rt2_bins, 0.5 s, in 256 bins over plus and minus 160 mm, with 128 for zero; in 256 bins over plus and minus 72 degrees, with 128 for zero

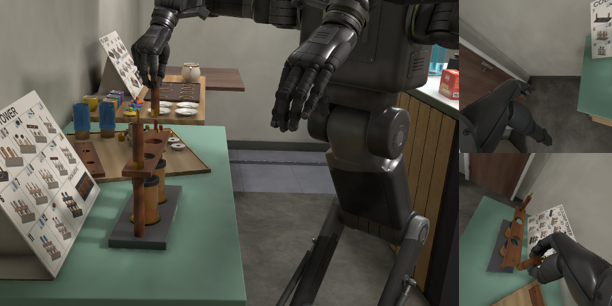R 362 -350 292, 0 0 -100, 93 36 0, 13, tips 15 32 124, 24 60 125, 7 61 125, -10 43 56, -22 42 51. L 511 199 344, 0 0 -100, -100 0 0, 96, tips 15 12 123, 21 -106 124, 4 -106 125, -13 -107 122, -28 -104 102. Base. Camera 1139 633 528, -70 -65 -31, -69 72 4

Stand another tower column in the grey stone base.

0 139 148 113 128 128 136 255 128 128 128 128 128 128 128 128 128 128 128 128 128 128 128 129 128 128 128 128 128 0 128 128 128 128 128 128 128 128 128 128 128 128 128 128 128 128 128 128
